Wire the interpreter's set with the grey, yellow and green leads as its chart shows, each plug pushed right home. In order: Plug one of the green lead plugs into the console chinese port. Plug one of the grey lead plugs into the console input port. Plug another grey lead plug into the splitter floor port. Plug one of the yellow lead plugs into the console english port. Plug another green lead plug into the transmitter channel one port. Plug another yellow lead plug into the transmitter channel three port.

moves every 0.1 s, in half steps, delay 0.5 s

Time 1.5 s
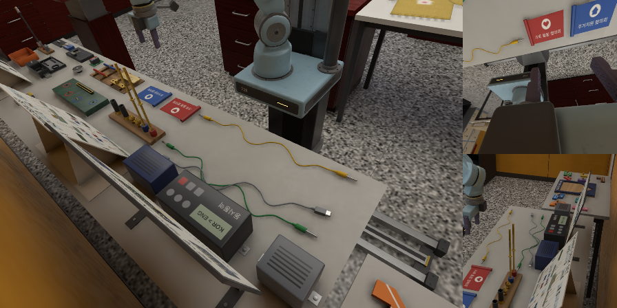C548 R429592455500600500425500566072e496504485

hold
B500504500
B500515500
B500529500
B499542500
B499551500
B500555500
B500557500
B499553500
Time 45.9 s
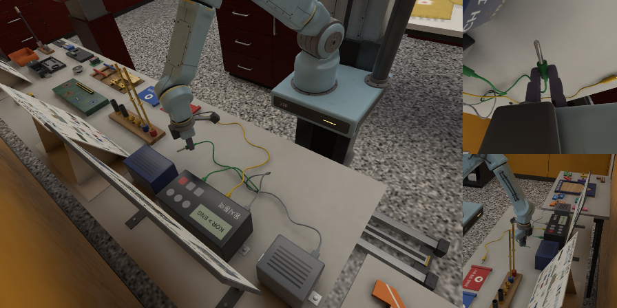C548 R452647391500600500445500584013e493535424

hold
hold
hold
R491500505
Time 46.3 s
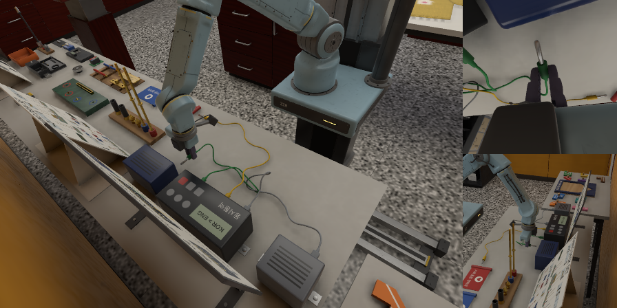C548 R453651385500600500424500565013e491539422

R483498508
R479498508500498500500
R479500504
R482500498
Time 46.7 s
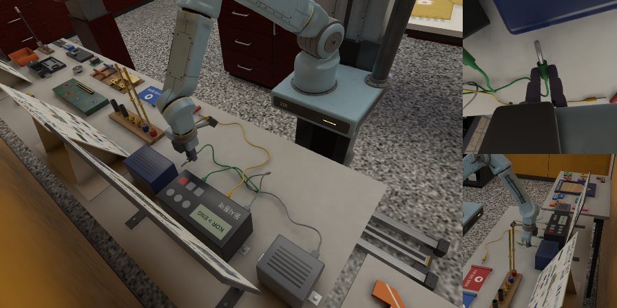C548 R453651385500600500424500566013e491539422

R485500492
R489500491
R491500491
R493500491
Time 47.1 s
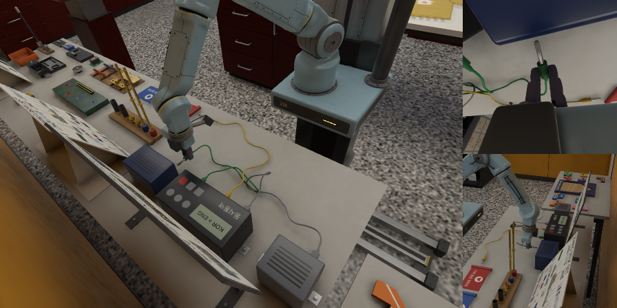C548 R448651386500600500424500565013e489540424

R491500489
R488500484
R482498480
R480498480
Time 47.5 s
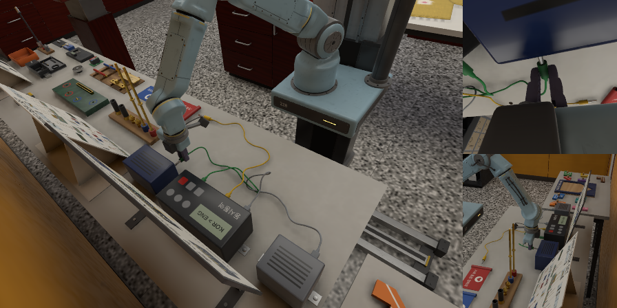C548 R446651384500600500424500565013e488542423

R480500480498500502500
R480500480
R480498480
R485498486
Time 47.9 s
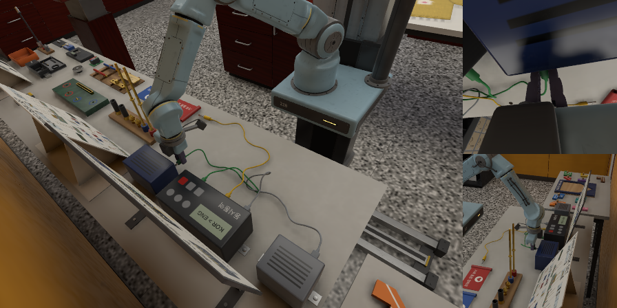C548 R444651382501600501424500565013e487544421

R489498491
R494498495
R498498502
hold
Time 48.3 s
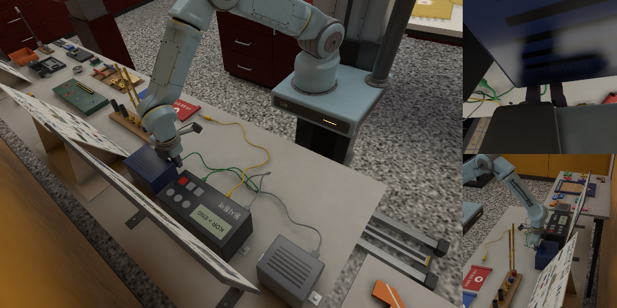C548 R441651378501600500424500565013e486547420

R500498502
hold
hold
R500498502500500500516
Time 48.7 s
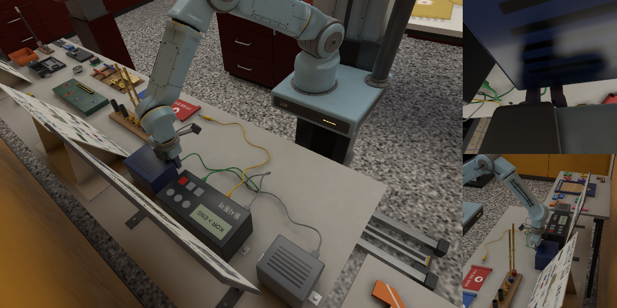C548 R441651378500600500424500565013e486547420

hold
hold
hold
R502490502
R508476503
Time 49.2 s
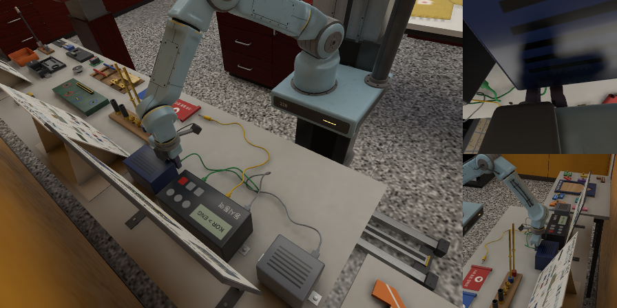C548 R441651378500600500424500565014e486546420

R513468508500502500500
R518472516500504500500
R522472537500516500500
R525468559500538500500
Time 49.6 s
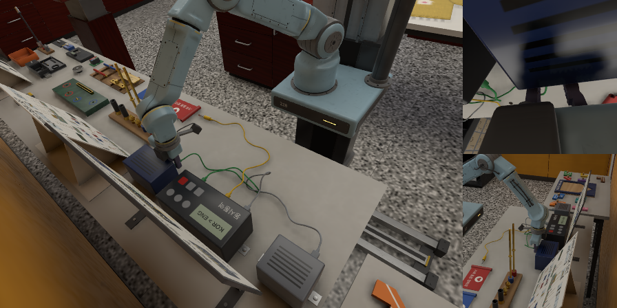C548 R441650378500600500424500565029e486546420

R528470574500556500500
R526480586502566500500
R524490591502568498500
R519496593500568498500
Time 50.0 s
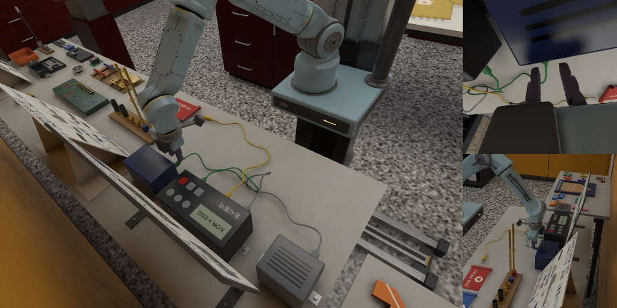C548 R446643384500600499430500572029e491539423

R516504592500568500500
R516512592500568500500
R514518590500566500500
R512524590500568500500
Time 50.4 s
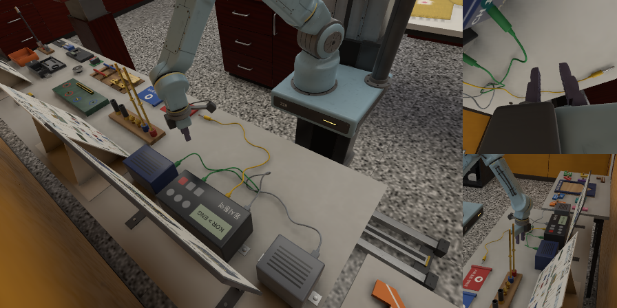C548 R451639401500600500467500594029e498528430

R511530582500562498500
R508536571502552498500
R508534555502536500500
R506530535500518500500
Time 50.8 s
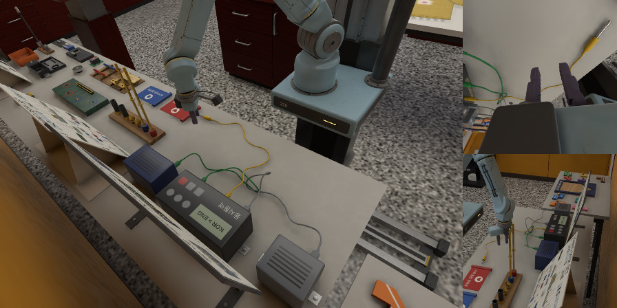C548 R455642421499600499518501598029e500524436

R504520521
hold
hold
R500500500
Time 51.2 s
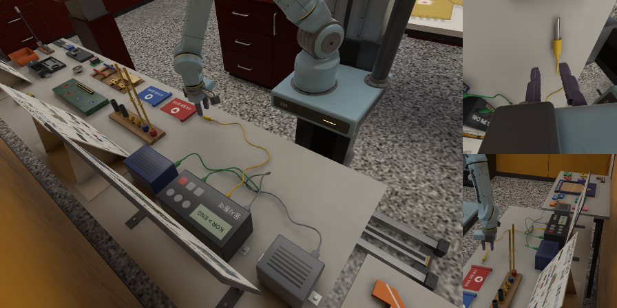C548 R457649436500600500555500584029e496526440

hold
hold
hold
R502518502
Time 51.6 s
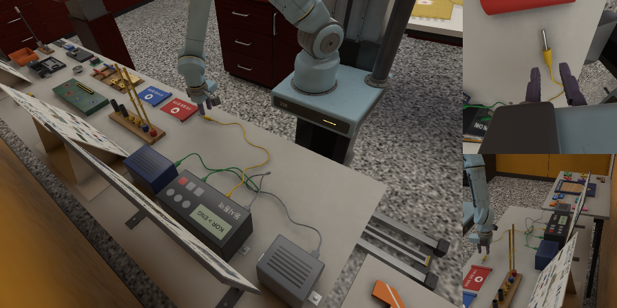C548 R457651439500600500557500582029e494527442

R504534504
R504540504
R504536504500500500471
R504524502
hold
R500500500
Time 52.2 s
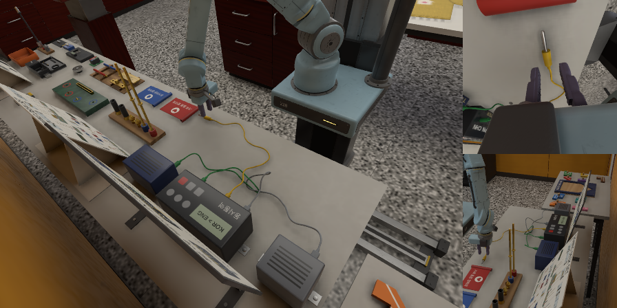C548 R458655440500600500557500582029e491530442

hold
hold
hold
hold
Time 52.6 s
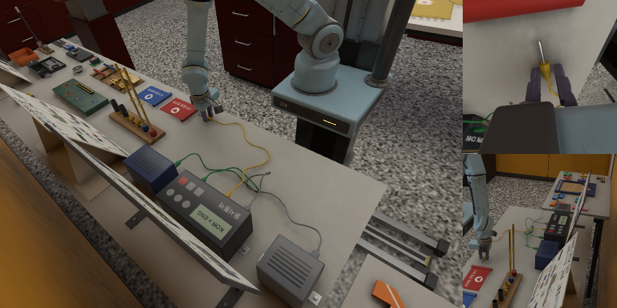C548 R458660440500600500557500582014e488533442

hold
R496480496500494500500
R493460489500484500500
R483452472500462500500e526474501
R471454454500440500500e520482500
R463464439500428500500e509494495
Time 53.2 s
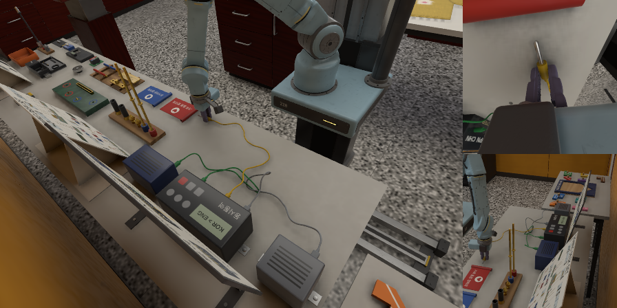C548 R458660440500600500557500582012e488533442

R461476433500424500500e497506492
R460486429500424500500e487514490
R458492425500424500500
R458500425498426502500
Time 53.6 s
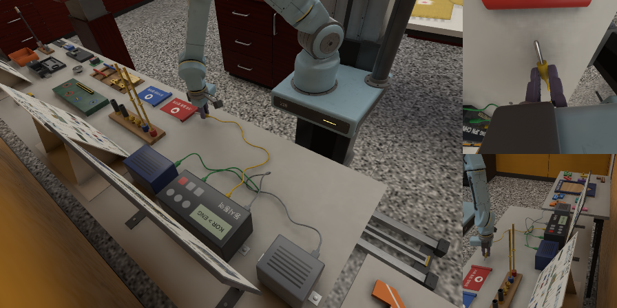C548 R455652436500600500538500593012e493528442

R460506427498426500500
R465512434500432500500
R471516438500440502500
R480518449500462502500
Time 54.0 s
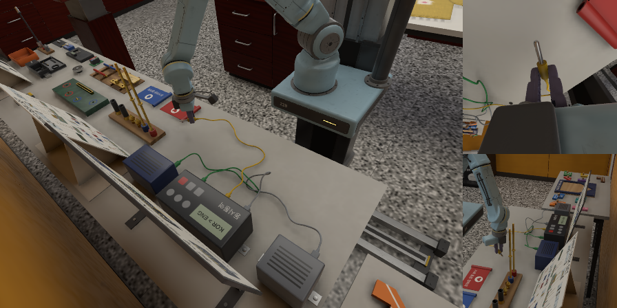C548 R446647421500600500482500598012e490531440

R486516464500482500500
R494510481
R499504494
hold
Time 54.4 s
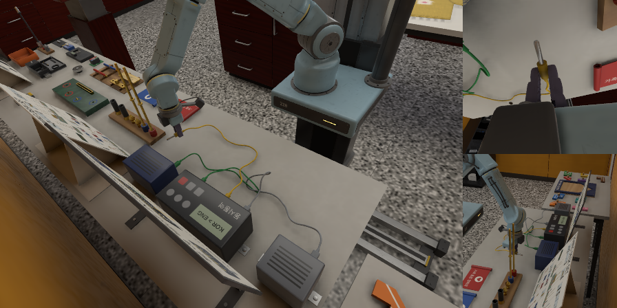C548 R438649406500600500434500575012e484540436

R500500500
hold
hold
hold
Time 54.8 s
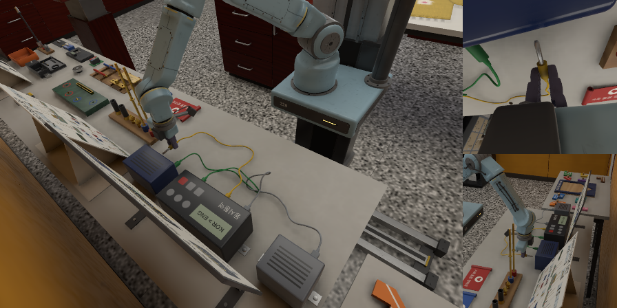C548 R435651399500600500424500565012e482543433

R491500505498498500500
R483500508
R479500508
R479498504500498502500
R484498498
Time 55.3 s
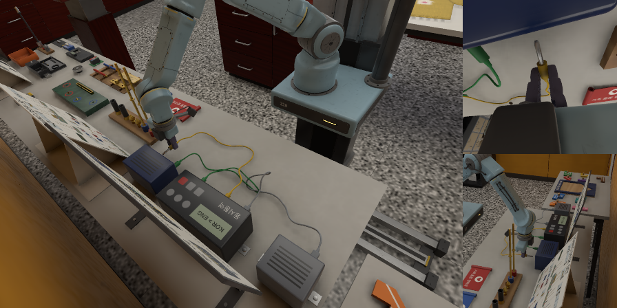C548 R435651399500600500424500566012e482543433

R487500492
R491502489
R493500491
R493498491
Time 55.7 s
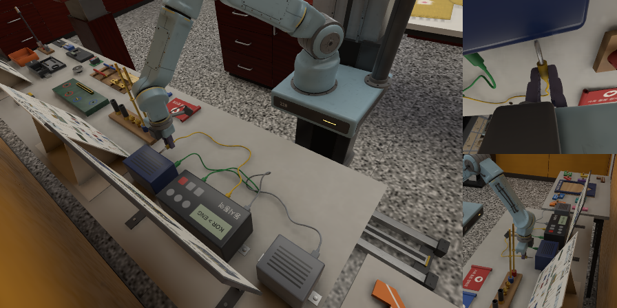C548 R431651401500600499423500564012e481545435

R491500491
R488500484
R480498478
R482498480
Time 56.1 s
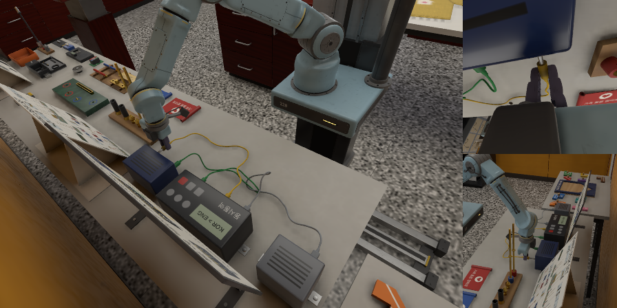C548 R429651399499600499423500564012e480546434

R480500478
R482500480
R480500480
R486498484
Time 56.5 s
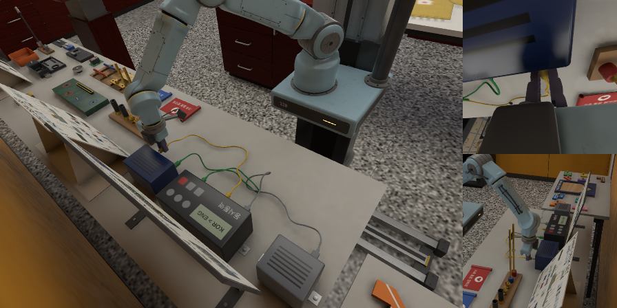C548 R426651396500600500423500564012e479549432

hold
R494498497
R498498502
R500498502
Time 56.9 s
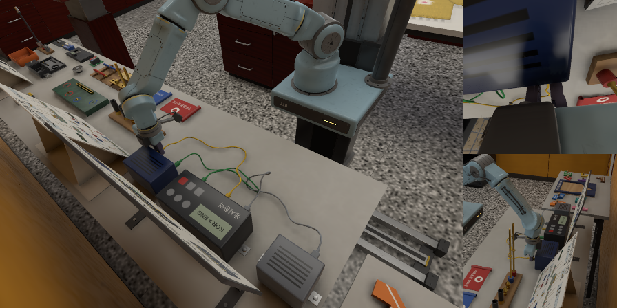C548 R424651393500600500424500564013e478552430

R500498502
hold
hold
R500498502500500500516
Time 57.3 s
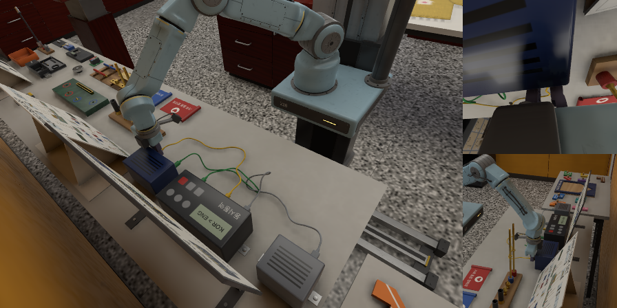C548 R424651393500600500423500564013e478551430

hold
hold
hold
R502492502
R508478503
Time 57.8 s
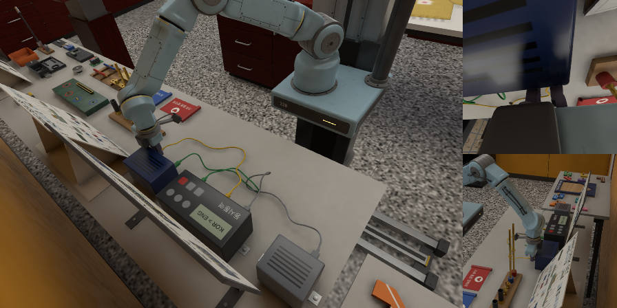C548 R424651393500600499423500564015e478551430

R515466508500500500526
R522464515
R533454524
R551432532
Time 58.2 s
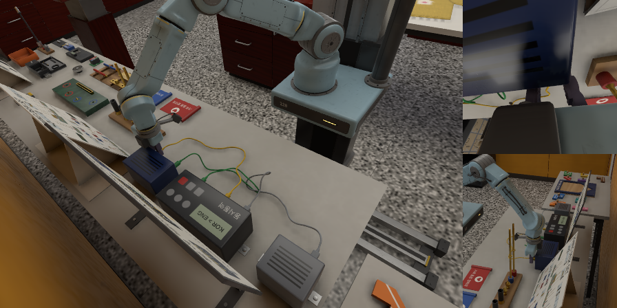C548 R425650393500600499423500564029e478551430

R563420533
R565422530
R550446520
R525476509
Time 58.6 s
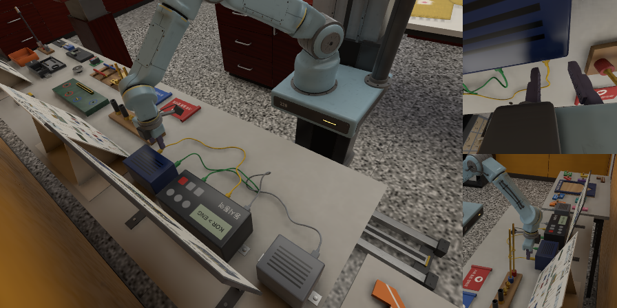C548 R429642396500600499423500564054e483542434

hold
hold
hold
hold
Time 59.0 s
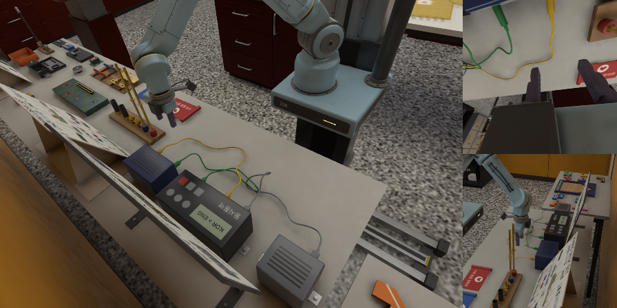C548 R442627402499600499423500564055e496526440

hold
R500498500
hold
hold
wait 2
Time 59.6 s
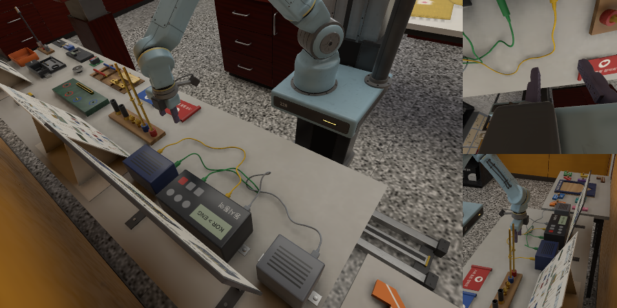C548 R443626402500600499423500564055e496526440

hold
hold
hold
hold
